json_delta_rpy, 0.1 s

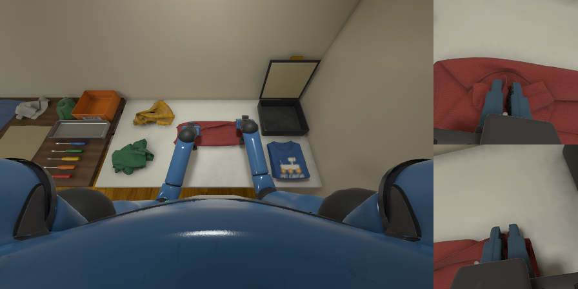R 626 -153 36, 71 0 -71, -1 -100 0, 11. L 581 135 38, 71 0 -71, 0 -100 0, 12. Base. Head 0 63. Camera 93 0 762, 46 0 -89, 0 -100 0

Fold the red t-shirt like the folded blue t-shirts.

{"right": {"grip": 0.17}, "left": {"grip": 0.19}}
